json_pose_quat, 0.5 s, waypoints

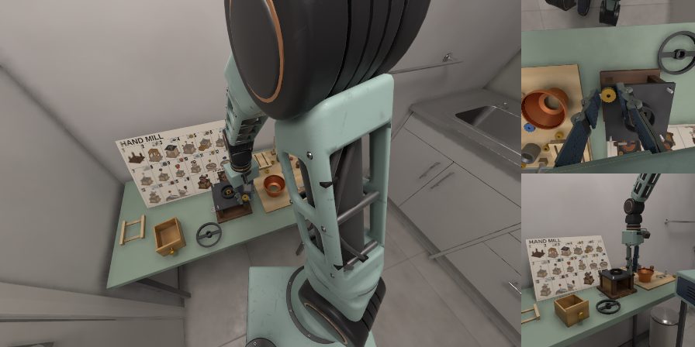R 356 194 120, 0 0 -100, -53 85 0, 32. Base. Camera -3 135 690, 64 0 -77, 0 -100 0
{"arm": {"position": [0.356, 0.194, 0.120], "rotation": [0.002, -0.274, 0.962, -0.001], "gripper": 0.032}, "base": [0.000, 0.000, 0.000]}

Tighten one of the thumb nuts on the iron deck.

{"arm": {"position": [0.357, 0.194, 0.120], "rotation": [0.002, -0.417, 0.909, -0.001], "gripper": 0.036}}
